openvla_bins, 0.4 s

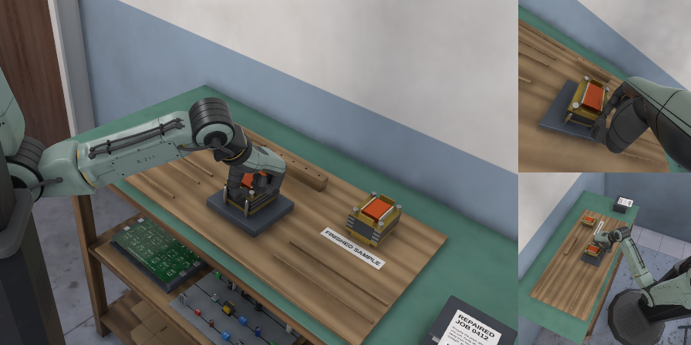R -12 53 1033, -9 80 60, 81 -29 51, 2, tips 31 41 128, 24 70 131, 8 53 77, -13 50 68. Base. Camera 744, 9 -80 -59

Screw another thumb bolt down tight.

128 128 128 128 128 128 17 130 125 128 128 130 127 128 128 128 128 128 128 128 128 128
